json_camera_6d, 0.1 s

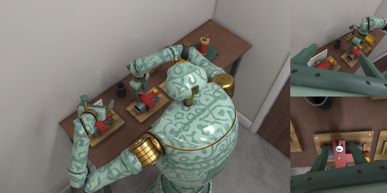R -28 -25 1664, 1 58 81, 62 -64 45, 56. L -205 21 1348, 13 -45 88, 99 10 -10, 110. Base. Camera 1440, -1 -58 -81
{"right": {"position": [-0.028, -0.025, 1.664], "rotation": [-0.788, -0.495, 0.366, 0.615, -0.644, 0.455], "gripper": 0.056}, "left": {"position": [-0.205, 0.021, 1.348], "rotation": [0.042, -0.886, -0.462, 0.990, 0.099, -0.098], "gripper": 0.110}, "base": [0.000, 0.000, 0.000]}

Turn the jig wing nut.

{"right": {"position": [-0.026, -0.016, 1.652], "rotation": [-0.788, -0.495, 0.365, 0.615, -0.644, 0.454], "gripper": 0.056}, "left": {"position": [-0.205, 0.021, 1.348], "rotation": [0.043, -0.886, -0.462, 0.990, 0.099, -0.098], "gripper": 0.110}, "base": [0.000, 0.000, 0.000]}
